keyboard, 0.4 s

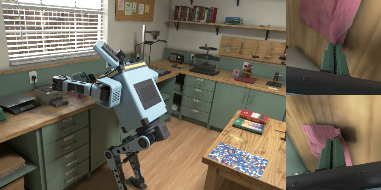R -375 678 2023, -55 75 37, 62 66 -42, 2. L -503 680 1837, -54 75 37, 62 66 -43, 2. Base. Camera 735, 2 34 94, 100 -7 0

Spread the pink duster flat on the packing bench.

R> d23 f18 s15 x2 L> d23 f18 s15
